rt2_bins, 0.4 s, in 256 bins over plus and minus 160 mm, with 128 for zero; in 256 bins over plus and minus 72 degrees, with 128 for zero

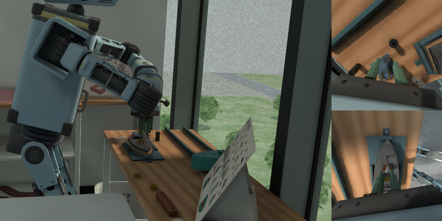R 337 -52 893, 0 0 -100, -93 -37 0, 16. L 379 177 848, 1 0 -100, -62 -79 -1, 36. Base. Camera 160 -1873 1394, 14 97 -21, 99 -13 6

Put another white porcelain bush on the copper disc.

0 128 128 107 128 128 128 233 127 128 112 128 128 128 171 128 128 128
